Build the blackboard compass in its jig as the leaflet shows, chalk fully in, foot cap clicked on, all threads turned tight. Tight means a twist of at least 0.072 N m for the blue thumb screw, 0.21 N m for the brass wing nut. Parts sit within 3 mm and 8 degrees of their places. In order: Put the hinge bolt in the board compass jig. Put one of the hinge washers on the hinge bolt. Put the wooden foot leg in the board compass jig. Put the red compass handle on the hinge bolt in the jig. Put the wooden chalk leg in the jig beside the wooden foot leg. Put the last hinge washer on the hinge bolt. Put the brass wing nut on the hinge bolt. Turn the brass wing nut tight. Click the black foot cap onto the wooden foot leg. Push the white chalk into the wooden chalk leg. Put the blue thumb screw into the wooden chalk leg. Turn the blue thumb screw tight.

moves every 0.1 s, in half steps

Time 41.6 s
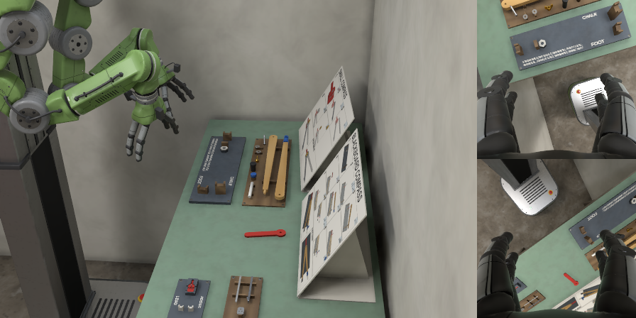C531 R431694612498598522564485575126t518426647i518574647m482574647r482426647e360657587 L438712706541590484457503410126t518574647i518426647m482426647r482574647e358682668

hold
L500490500
L500476500
L500476500
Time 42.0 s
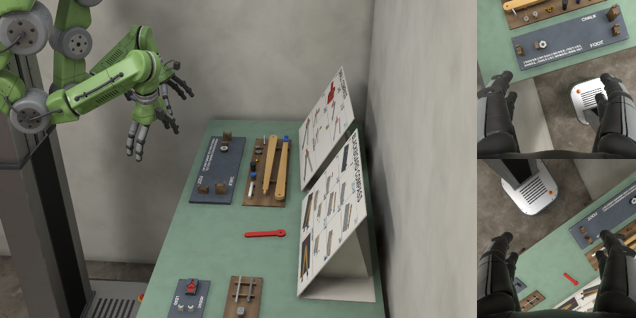C531 R431695612498598522564485575126t518426647i518574647m482574647r482426647e360657587 L438709706541590484457503410126t518574647i518426647m482426647r482574647e359682669

L498488499
hold
hold
hold
B501496503
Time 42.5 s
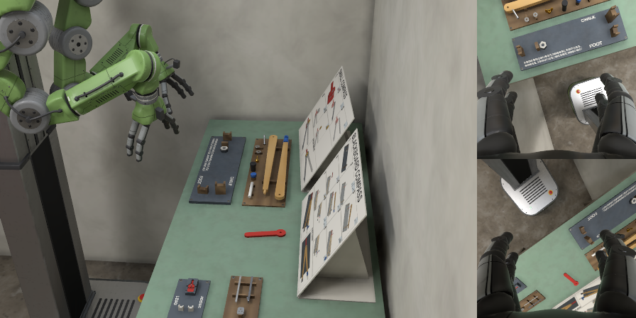C531 R431695612498598522564485575126t518426647i518574647m482574647r482426647e360657587 L438709706541590484457503410126t518574647i518426647m482426647r482574647e359682669

B504487510
L501498498 B508474520
B512462530
B515452537
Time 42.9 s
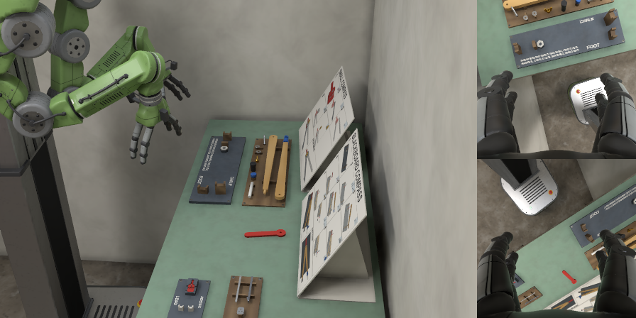C531 R434694608497598521560485578126t518426647i518574647m482574647r482426647e364657578 L436709702542590485462502407126t518574647i518426647m482426647r482574647e359682660

B518445542
B519442545
B519442545
B517446542
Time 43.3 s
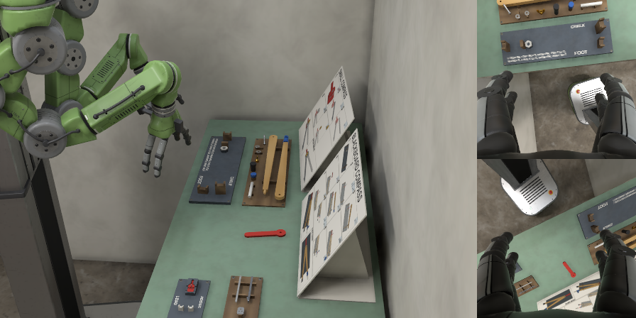C531 R443695592494597521550484585126t518426647i518574647m482574647r482426647e378657556 L433708686543590491474503404126t518574647i518426647m482426647r482574647e362682637

B515453537
R497498508 B512463530
B508475520
B504487510
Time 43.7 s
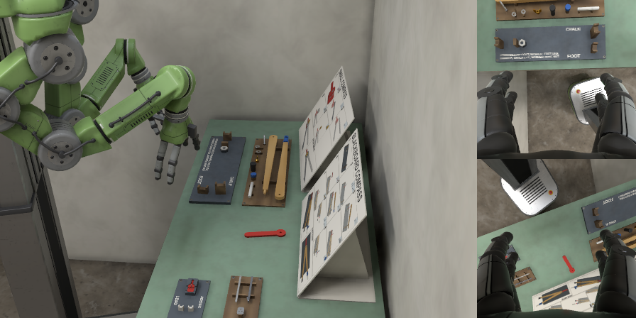C531 R451695583492597521542484589126t518426647i518574647m482574647r482426647e389657542 L433709676543590496483503402126t518574647i518426647m482426647r482574647e366682622

hold
hold
hold
hold
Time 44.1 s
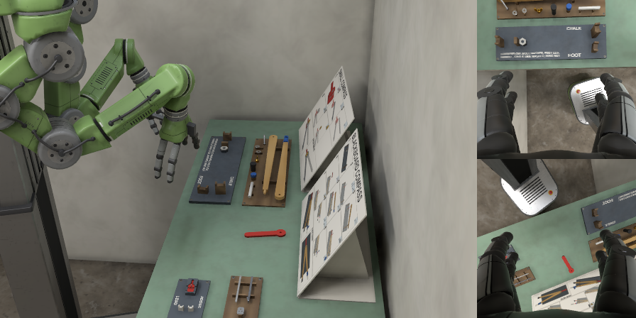C531 R451694585492598520542485590126t518426647i518574647m482574647r482426647e389657542 L432709677544590495483503401126t518574647i518426647m482426647r482574647e367682621

hold
hold
R501502496 L501500496
R500510500e500510500 L500510500e500510500
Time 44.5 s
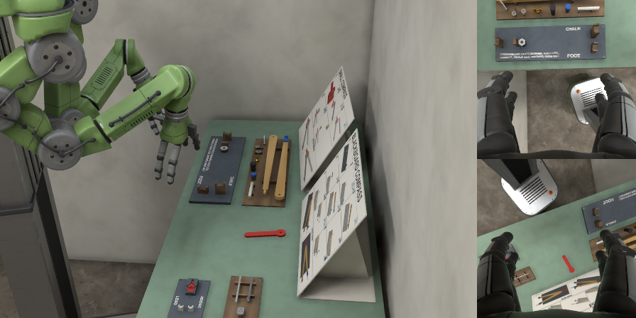C531 R451695584492598521542485589126t518426647i518574647m482574647r482426647e389657542 L433709676544590495483503402126t518574647i518426647m482426647r482574647e366682621

R497522501e500522500 L497522501e500524500
R497536501e500538500 L497536501e500538500
R497546501e500546500 L499546502e499542497
R500554500e500550500 L500554500e497542497
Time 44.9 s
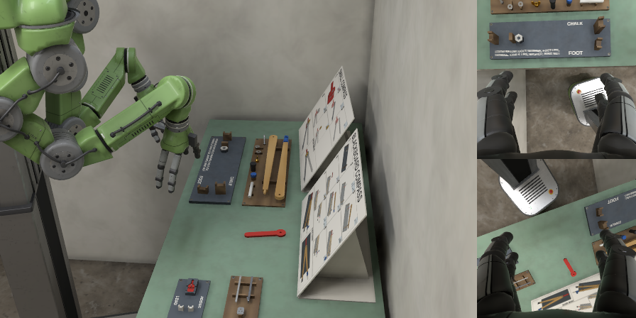C531 R451703584492598520542485589126t518426647i518574647m482574647r482426647e389663541 L433717677544590495483503402126t518574647i518426647m482426647r482574647e366689620

R501548498e500546500 L501550498e499542497
R501546498e500546500 L499546497e499544497
R498544499e500546500 L498544499e500544500
R497544501e500544500 L498544499e500544500
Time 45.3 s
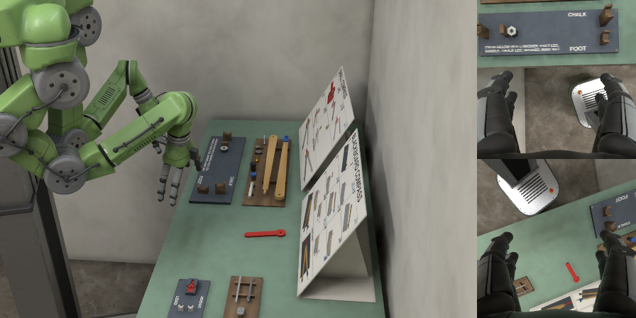C531 R451713584492598521542485589126t518426647i518574647m482574647r482426647e389673541 L433727677544590495483503402126t518574647i518426647m482426647r482574647e366698620

R498542499e500544500 L500542500e500544500
R498544499e500544500 L500542500e499544502
R500542500e500542500 L500540500e501544503
R500542500e500542500 L500542500e500544500
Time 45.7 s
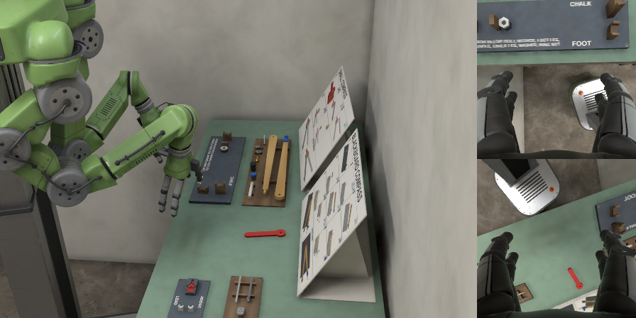C531 R451721584492598520542485589126t518426647i518574647m482574647r482426647e389682541 L433735677544590495483503402126t518574647i518426647m482426647r482574647e366707620

R500542500e500544500 L500544500e500544500
R500544500e500544500 L498544499e500544500
R498540499e500542500 L498540499e502544501
R498532499e500536500 L498532499e502546505
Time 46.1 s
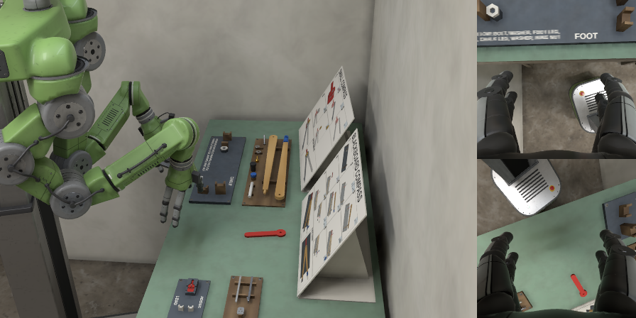C531 R451730584492598520542485589126t518426647i518574647m482574647r482426647e389691541 L433744677544590495483503402126t518574647i518426647m482426647r482574647e366716620

R500518500e502524501 L500518500e502534505
L500506500
hold
hold
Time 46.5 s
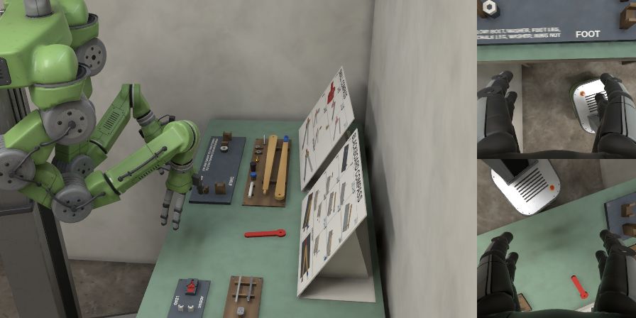C531 R451732584492598520542485589126t518426647i518574647m482574647r482426647e389694542 L433746677544590495483503402126t518574647i518426647m482426647r482574647e367720621

hold
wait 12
Le499494497
hold
Lt500499500i500501500m500501500r500499500
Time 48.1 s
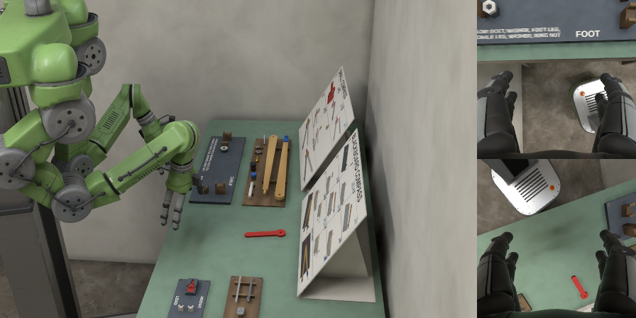C531 R451732584492598520542485589126t518426647i518574647m482574647r482426647e389694542 L433746677544590495483503402126t518574647i518426647m482426647r482574647e366719620

R512498496500502500500t500506500i500494500m500494500r500506500 L506496508506504502500t500494500i500506500m500506500r500494500
R532494492499504497500t500512500i500489500m500489500r500511500e523508512 L515490524516512503500t500488500i500512500m500512500r500488500
R560488487498506495500i500489500m500489500r500511500e544506519 L528488548528520505500t500488500i500512500m500512500r500488500
R582484482498510495500t500509499i500489499m500489499r500511499 L542486567539528509500t500491500i500511500m500511500r500489500
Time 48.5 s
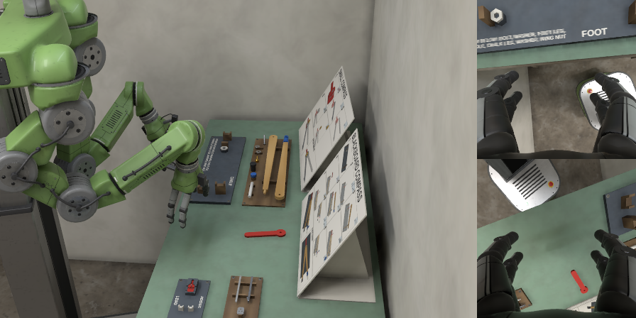C531 R457731583494598520544485588111t518437647i518564647m482564647r482436647e394695544 L435745682542591501475513404110t518563647i518437647m482437647r482563647e368721625

R599480477496512494500t500506500i500489500m500489500r500511500 L557484585551534511500t500494500i500511500m500511500r500489500
R605480471496514492500t500505500i500489500m500489500r500511500 L567484595559540514500t500495500i500511500m500511500r500489500
R606480456496518492500t500506500i500488500m500488500r500512500 L573480597565542514500t500495500i500511500m500511500r500489500
R599484439496522492500t500507500i500489500m500489500r500511500 L576472594569542515500t500494500i500511498m500511498r500489498
